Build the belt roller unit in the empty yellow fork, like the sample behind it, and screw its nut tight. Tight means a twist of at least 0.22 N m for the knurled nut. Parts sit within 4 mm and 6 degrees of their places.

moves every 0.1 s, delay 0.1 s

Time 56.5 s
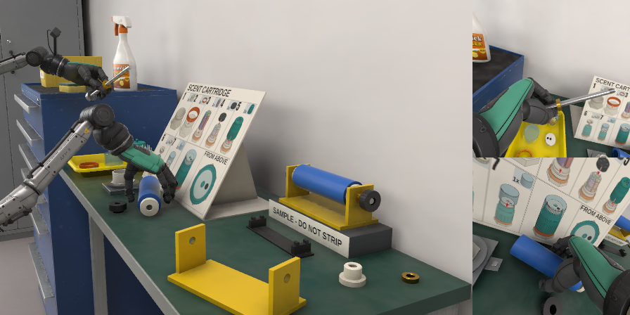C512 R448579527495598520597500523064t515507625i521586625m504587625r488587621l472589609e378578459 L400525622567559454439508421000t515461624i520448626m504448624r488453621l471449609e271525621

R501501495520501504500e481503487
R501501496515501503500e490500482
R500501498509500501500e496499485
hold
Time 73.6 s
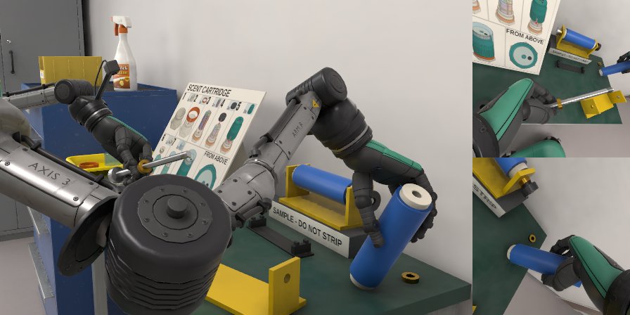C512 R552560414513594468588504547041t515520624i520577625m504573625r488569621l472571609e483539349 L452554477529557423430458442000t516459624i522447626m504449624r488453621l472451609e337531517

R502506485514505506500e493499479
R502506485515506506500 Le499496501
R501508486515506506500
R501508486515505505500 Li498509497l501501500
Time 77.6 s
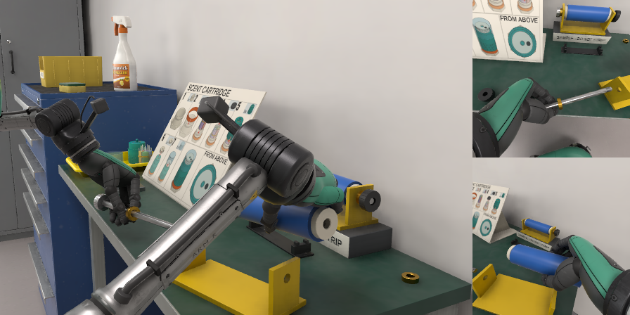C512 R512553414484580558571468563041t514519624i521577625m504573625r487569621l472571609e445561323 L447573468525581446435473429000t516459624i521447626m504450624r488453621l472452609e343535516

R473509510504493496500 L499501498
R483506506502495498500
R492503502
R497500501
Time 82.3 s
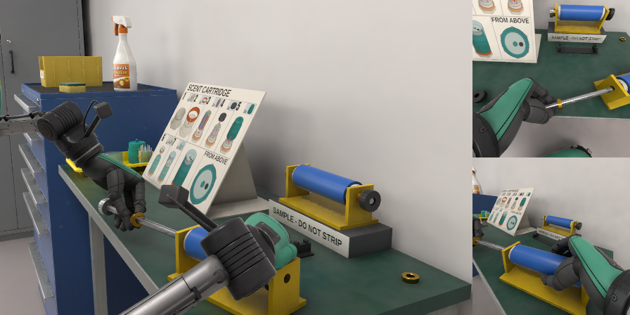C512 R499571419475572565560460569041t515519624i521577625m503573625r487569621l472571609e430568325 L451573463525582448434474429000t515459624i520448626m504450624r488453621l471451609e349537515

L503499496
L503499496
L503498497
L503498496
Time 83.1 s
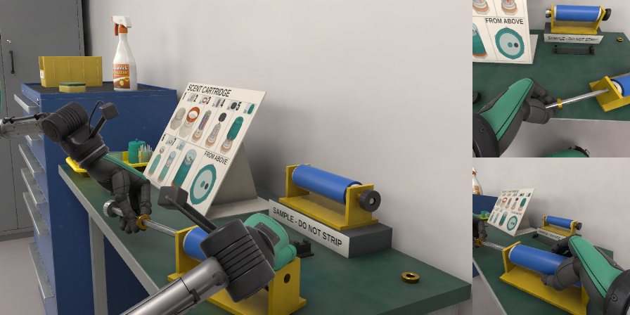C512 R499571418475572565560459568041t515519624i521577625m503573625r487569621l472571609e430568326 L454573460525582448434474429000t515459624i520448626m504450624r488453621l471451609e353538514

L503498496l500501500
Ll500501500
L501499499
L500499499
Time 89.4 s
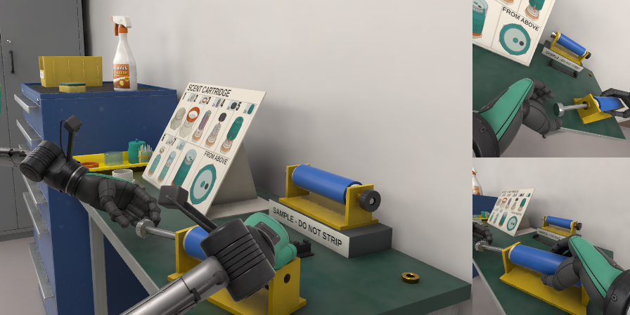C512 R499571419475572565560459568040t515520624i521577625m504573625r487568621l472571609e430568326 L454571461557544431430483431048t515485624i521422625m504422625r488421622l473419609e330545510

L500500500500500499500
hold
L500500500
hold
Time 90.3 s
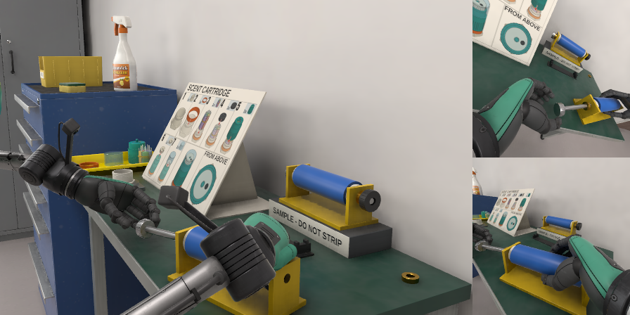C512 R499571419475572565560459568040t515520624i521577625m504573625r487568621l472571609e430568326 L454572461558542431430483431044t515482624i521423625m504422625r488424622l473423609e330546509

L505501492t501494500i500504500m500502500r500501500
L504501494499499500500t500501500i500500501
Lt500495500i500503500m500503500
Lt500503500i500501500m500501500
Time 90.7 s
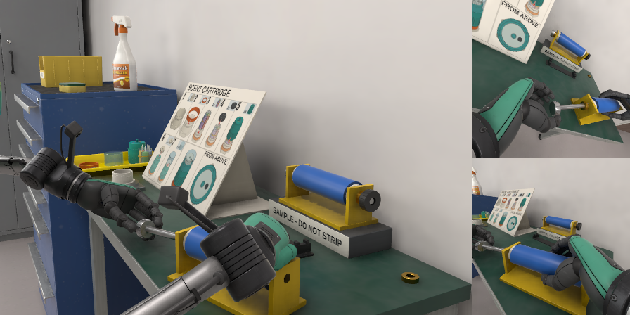C512 R499571419475572565560459568040t515520624i521577625m504573625r487568621l472571609e430568326 L457572458560541431431482430039t515479624i521425626m504425625r488425622l473423609e333550507

L500500500i500501500
hold
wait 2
Lt500496500i500506500m500505500r500505500l500506500
hold
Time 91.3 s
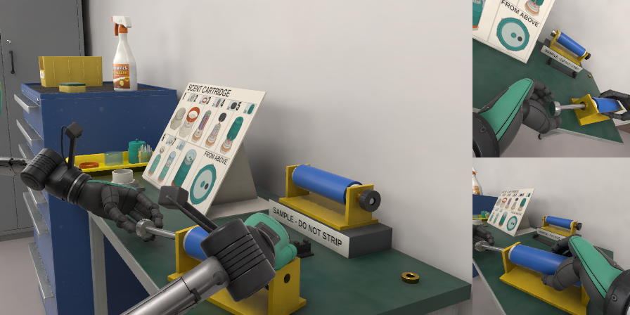C512 R499571419475572565560459568040t515520624i521577625m504573625r487568621l472571609e430568326 L457573458560541431431482430041t515481624i521426626m504425625r488425622l473423609e333550507

Li500506500m500505500r500505500l500506500
Lt500496501i500506500m500505500r500505500l500505500
Lt500497500i500506500m500505500r500505500l500505500
Lt500496500i500507500m500505500r500505500l500505500
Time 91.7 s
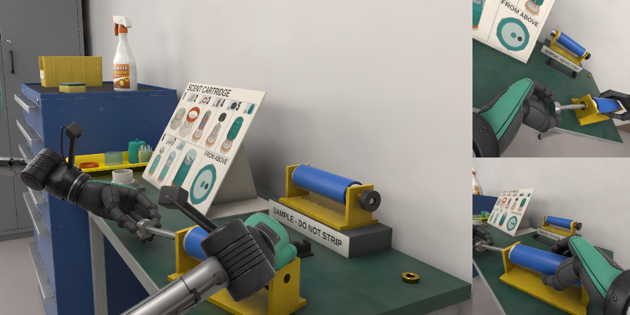C512 R499571419475572565560459568040t515520624i521577625m504573625r487568621l472571609e430568326 L457573458560541431431482430030t515477624i521432626m504431625r488431622l473430609e333550507

Lt500501500i500501500m500506500r500505500l500504500
Lt500495499i500504498m500501499r500507500l500506500
R500499499 Lt500489498i499506498m500501499
Lt501484496i499508497m500501498
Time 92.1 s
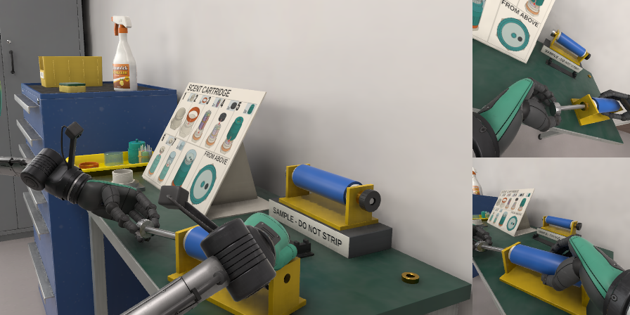C512 R499571419475572565560459568040t515520624i521577625m504573625r487568621l472571609e430568326 L457573458560541431431482430028t515478625i521435626m504435626r488438622l473436609e333550507

L500499499501500500500t501488497i499507498m500502499
L501498499502500501500i500508498m500504499
L503496499503501502500i500509498
L505494498503502504500t501489498
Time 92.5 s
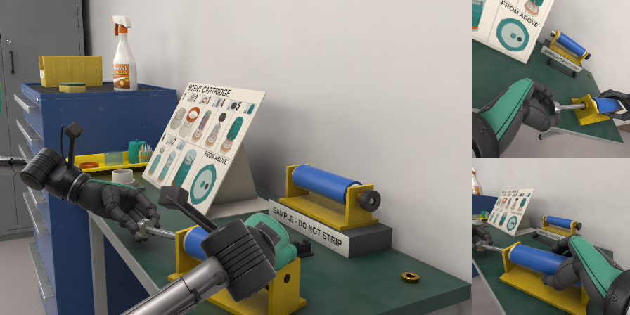C512 R499571419475572565560459568040t515520624i521577625m504573625r487568621l472571609e430568326 L457573458560542431431482430026t515475624i521434626m504434625r488441622l473439609e333550507

L506493497503502504500t501488498
L506495495503501503500t501486497
L507497493502500502500t501485497i499509498
L509498491t501485496i499510497m500504498
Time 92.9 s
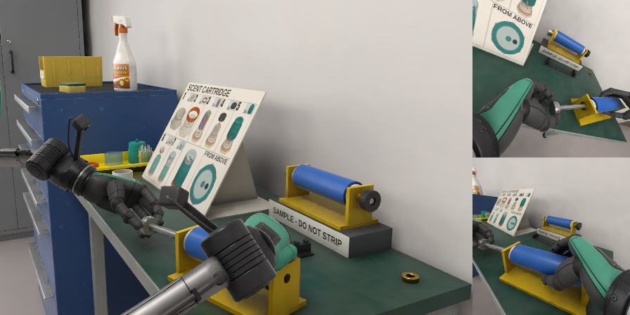C512 R500571419475572565560459568040t515520624i521577625m504573625r487568621l472571609e430568326 L459571457556548432431482430026t515475624i521435626m504434626r488441622l473439609e338549509

L509499491e514503499
L507499493m501505498
L504499495
hold
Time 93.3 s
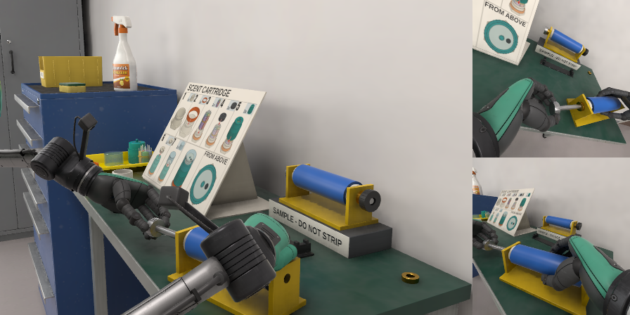C512 R499571419475572565560459568040t515520624i521577625m504573625r487568621l472571609e430568326 L462570454556549433431482430025t515475624i521435626m503434625r488441622l473439609e343550508

L500500499
hold
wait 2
L501500499
hold
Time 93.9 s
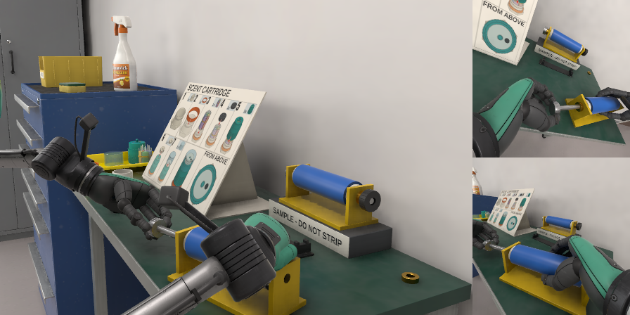C512 R500571419475572565560459568040t515520624i521577625m504573625r487568621l472571609e430568326 L463570453556549433431482430025t515475624i521435626m504434625r488441622l473439609e344550508

L501499498
L502499498t503485496
L503499497
L503500497
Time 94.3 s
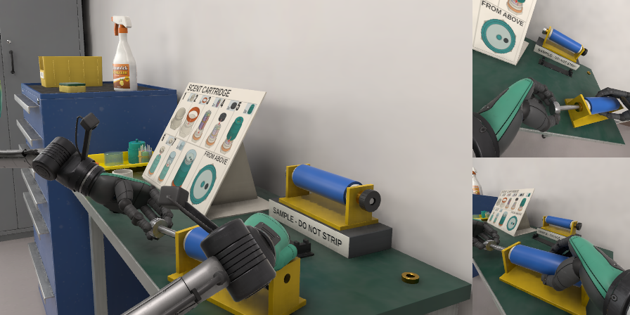C512 R499571419475572565560459568040t515520624i521577625m504573625r487568621l472571609e430568326 L463570453556549433431482430025t515475624i521435626m504434625r488441622l473439609e345551508

L502500496
L502500497
L503500496
L503499497
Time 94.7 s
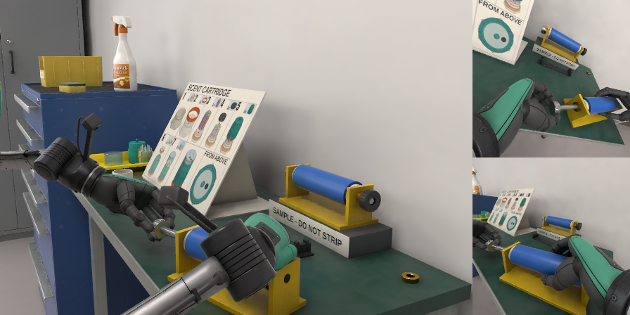C512 R499571419475572565560459568040t515520624i521577625m504573625r487568621l472571609e430568326 L464570451556549433431482430025t516475624i521435626m504434625r488441622l473439609e346551507

L503499497
L502500498
hold
hold
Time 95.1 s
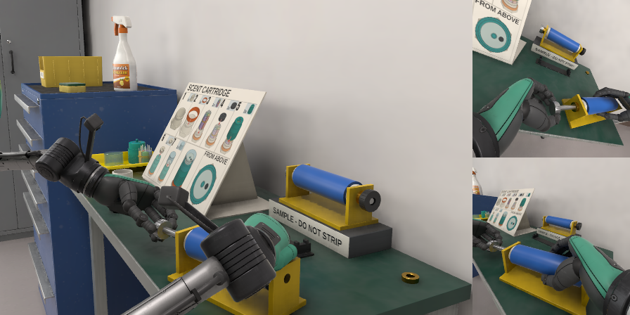C512 R500571419475572565560459568040t515520624i521577625m504573625r487568621l472571609e430568326 L466570450556549433431482430025t516475624i521435626m504434625r488441622l473439609e347552507

hold
L501499498
L503499497
L505499494
L507499493
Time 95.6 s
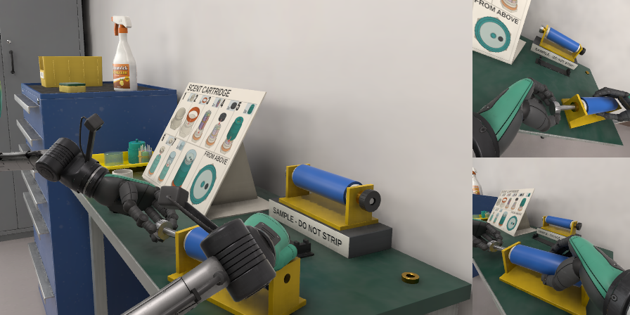C512 R499571419475572565560459568040t515520624i521577625m504573625r487568621l472571609e430568326 L466570450556549433431482430025t516475624i521435626m504434625r488441622l473439609e348552506

L506499493
L505499494t501485496
Rt504527493l499500500 L504499495
L503499496
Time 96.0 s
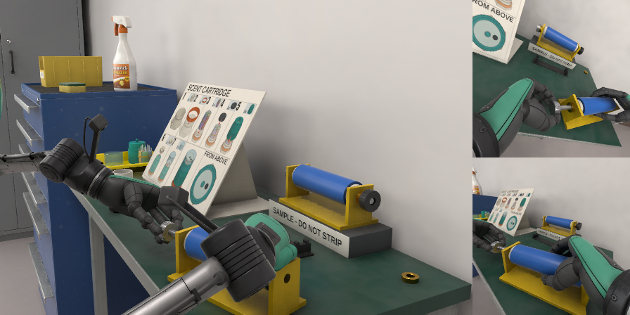C512 R500571419475572565560459568041t515520624i521577625m504573625r487568621l472571609e430568326 L468570447556549433431482430025t516475624i521435626m504434625r488441622l473439609e351554505

L503499497
L503500497
L503500497
L502499497
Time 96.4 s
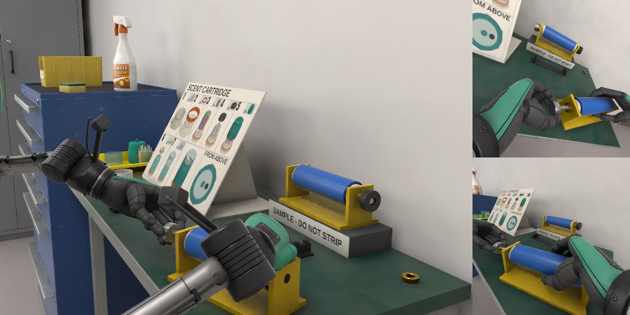C512 R500571419475572565560459568041t515520624i521577625m504573625r487568621l472571609e430568326 L470570446556549433431482430025t515475624i521435626m504434625r488441622l473439609e353555504

L502499497
hold
L501500498
hold
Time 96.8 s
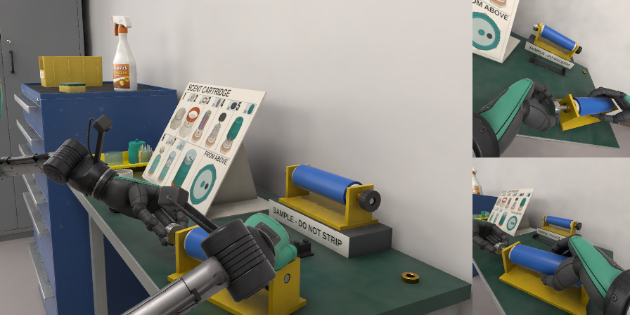C512 R500571419475572565560459568041t515520624i521577625m504573625r487568621l472571609e430568326 L471570445556549433431482430025t515475624i521435626m504434625r488441622l473439609e354555503

L500500499500501500500
Rt503527493l501501500
hold
hold
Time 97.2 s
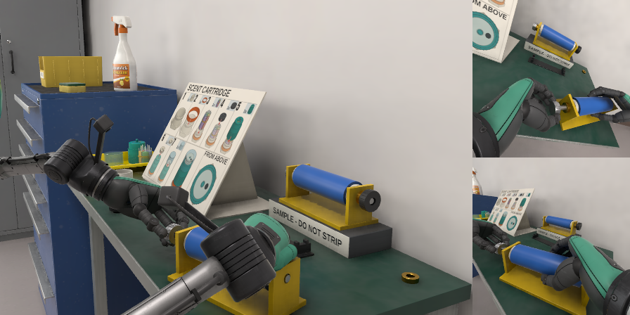C512 R500571419475572565560459568041t515520624i521577625m504573625r487568621l472571609e430568326 L471570445555549432431482430025t515475624i521435626m504434625r488441622l473439609e355555503

Rl500499500
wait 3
R500499500t501514498i500491499m501495499 L501500498
Rt500501500i500499500m500499500 L503500497
Rt500499500i500501500m500501500r500501500l500501500 L504499495
Rt500499500i500502500m500502500r500502500l500503500 L506499494t500485496m500505498e508500498
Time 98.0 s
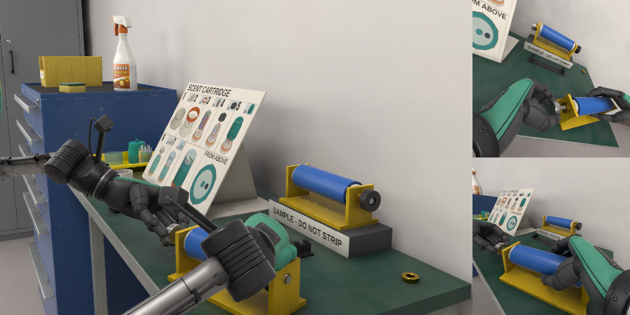C512 R500571419475572565560459568041t515519625i521577625m504573625r487568621l473571609e430568326 L471570445555549432431482430025t516475624i521435626m504435625r488441622l473439609e355555503

Rt501500500i500503500m500503500r500503500l500504500 L506499493e509500497
Rt501499500i500503500m500503500r500503500l500504500 L506499493e509501497
Rt501493499i500508500m500509499r500512500l500512500 L505499494e507501496
R500498499t501487499i500512500m500512500r500517500l500516500 L505499495e506501497
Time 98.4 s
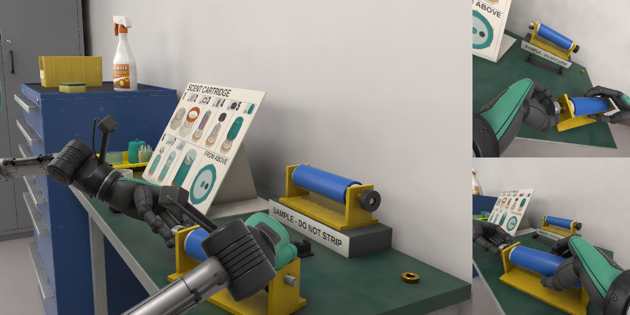C512 R500571419475572565560459568048t515515625i521580625m504576626r487571621l473574609e430568326 L474570442555549432431482430025t515475624i521435626m504435625r488441622l473439609e358555502

R500493498t500489499i500509500r500516500 L504499496e505501497
R501487496t500495500i500503500 Le504501499
R502478495i500498500 L501499498
R503472493i500498500
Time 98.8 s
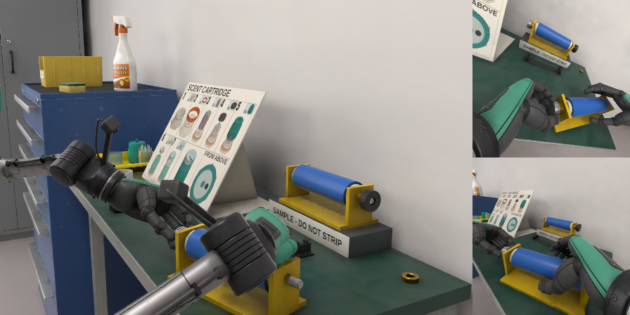C512 R500568418475572565560459568070t515504624i521590625m504588626r487588622l473590609e431568325 L475570441555549433431482430025t515475624i521435626m504435625r488441622l473439609e360556501

R502470493t500501500 L501499498
R502472493
R502477494
R502484496
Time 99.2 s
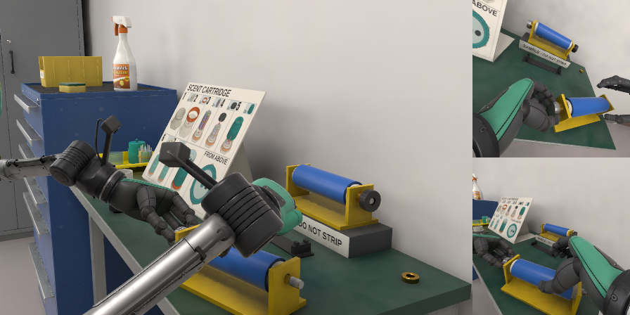C512 R500558416475572565560459568069t515505624i521588625m504588626r487589622l473590609e435566323 L475570441555549433431482430025t515475624i521435626m504435625r488441622l473439609e360556501

R501492498
hold
hold
Lt502485497
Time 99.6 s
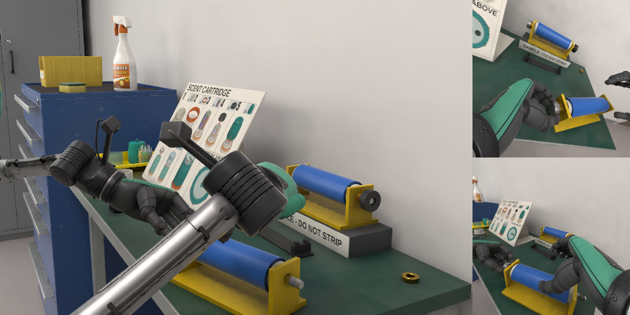C512 R501553414475572565560459568068t515505624i521588625m504588626r487589622l473590609e437565323 L475570441555549433431482430025t515475624i521435626m504435625r488441622l473439609e360556501

hold
hold
R501500500
R501501500
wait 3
Ri500501500m500499499
Rt500496501i499505501m500488496r500493499l500499500
Rt500490500i497511500m501469482r501475491l502481502
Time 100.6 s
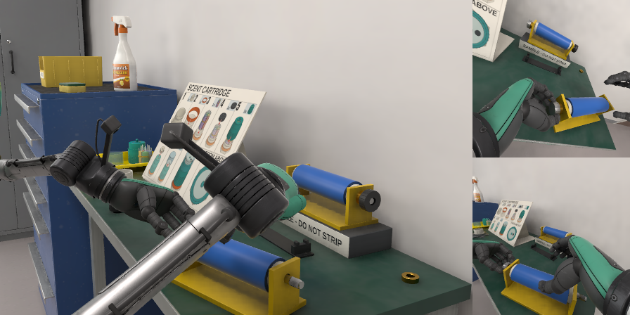C512 R501553414475572565560459568068t515505624i521588625m504588626r487589622l473590609e437565323 L475570441555549432431482430025t515475624i521435626m504435625r488441622l473439609e360556501

Rt500486499i495511499m501461464r502456469l506456490
Rt500487498i495511498m502468459r502461453l507449465
Ri497507498m501485470r502477455l504469451
Rr501494474l501491464
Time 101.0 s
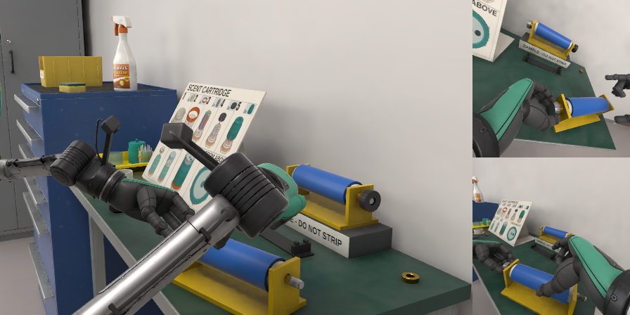C512 R501553414475572565560459568067t515494624i517600625m505552599r488553603l477558607e437565323 L475570441555549432431482430025t515475624i521435626m504435625r488441622l473439609e360556501

Rm500499494l499504484
Rt500499500i500503499m500500495l500502496
Rr500500499l500501497
hold
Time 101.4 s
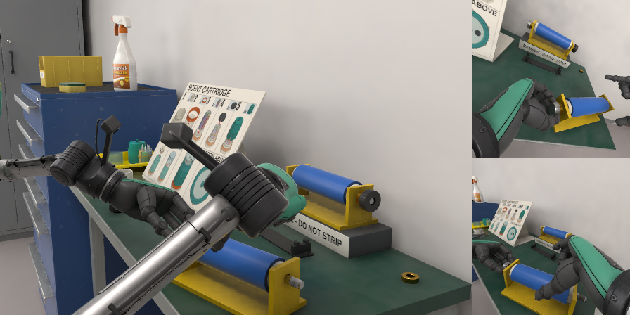C512 R501553414475572565560459568069t515488623i515601625m506543577r490540567l478539562e437565323 L475570441555549432431482430025t515475624i521435626m504435625r488441622l473439609e360556501

Rt500507502i500498501
R504498501498500499500t500513501i500491501
R510495502495500497500t500515500i500488501
R520491505491501494500t500512497i500488498
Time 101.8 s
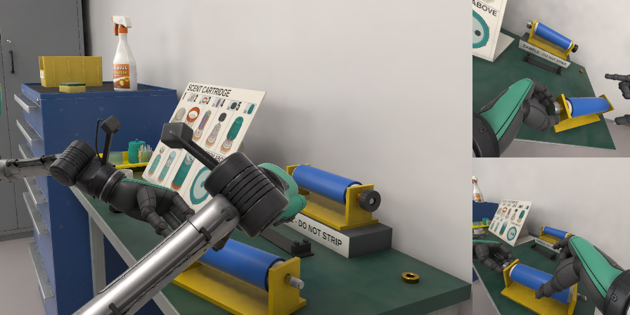C512 R501553414475572565560459568068t515491624i515603625m506543574r490540566l478539560e438564323 L475570441555549432431482430025t515475624i521435626m504435625r488441622l473439609e360556501

R529489508488501492500t500510492i500488491
R538487511484502489500t501512484i501487483
R544487512481502487500t501510486i501489485 Lt503485497m500504499
R548489514479502486500t501510490i501491491
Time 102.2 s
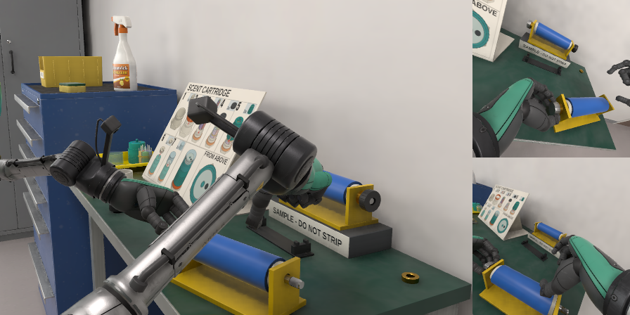C512 R513550417484584552557465574038t516510617i515582617m506543574r490540566l478539560e453555322 L475570441555549433431482430025t515475624i521435626m504435625r488441622l473439609e360556501

R549493514479502486500t499503499i500498500r500500499l501500499
R546497512481502486500t499499499i500498499r501500500
R543499509483503487500t500502499i500499499r501500500e530475523
R541503509483503487500t501506497i501493497m500500499r500500499l500500499e524501537
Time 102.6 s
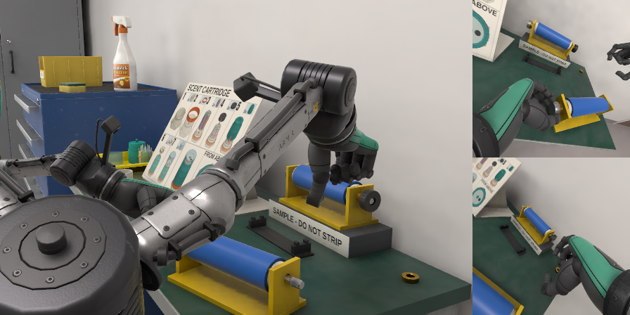C512 R533547422502597526553477582027t516517608i516576609m506543574r490540566l479539560e473534324 L475570441555549433431482430025t515475625i521435626m504435625r488441622l473439609e360556501

R542509513483502487500t500499499i500499499m500500501r499500500l500499500
R541517514482501487500t500501499m500500501
R538526513483501488500i500502501m500500501r500500501l500500501
R534534512485501489500i500501501
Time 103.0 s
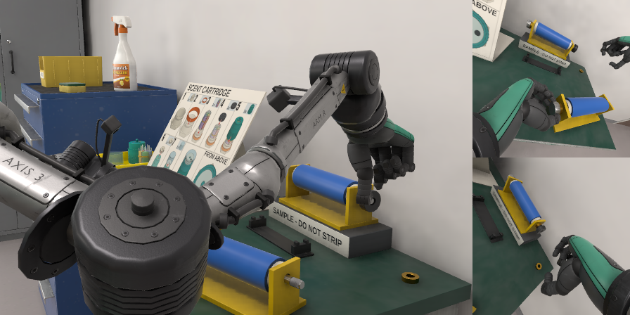C512 R551550425519598502553488584024t516519606i517572607m506543574r490540566l479539559e482535340 L475570441555549432431482430025t515475625i521435626m504435625r488441622l473439609e360556501

R528542510487501490500t500501500
R523545508490501492500
R517543506492501494500
R513536505494500495500
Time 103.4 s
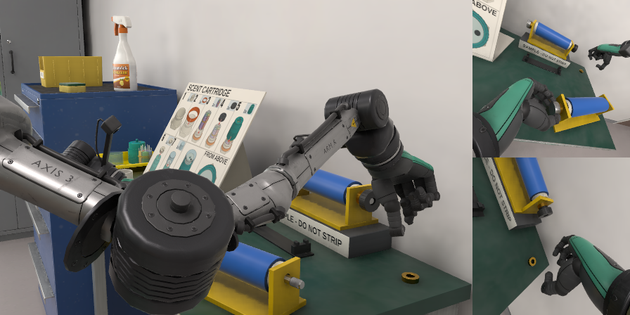C512 R563565428531594483553498584023t516521606i517573608m506543575r490540566l479539560e484538352 L475570441555549432431482430025t515475625i521435626m504435625r488441622l473439609e360556501

R508526504496500496500
R504516503
R501507502499500499500
hold
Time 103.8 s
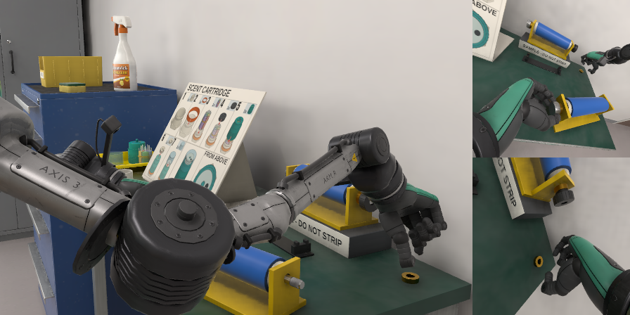C512 R568576429535591477554500584023t516521606i517573608m506543575r490540566l479539560e483542356 L475570441555549432431482430025t515475625i521435626m504435625r488441622l473439609e360556501

R500500500
hold
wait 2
R500503500
R499506501
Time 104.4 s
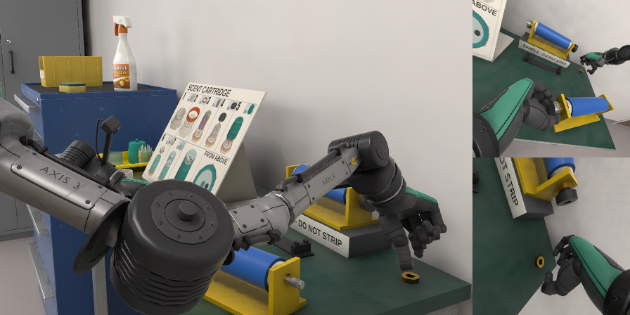C512 R568577429535591477554501584023t516521606i517573608m506543575r490540566l479539560e483542357 L475570441555549432431482430025t515475625i521435626m504435625r488441622l473439609e360556501

R499511501501499500500
R499513501
R499514501
R499512502 Lt501485496
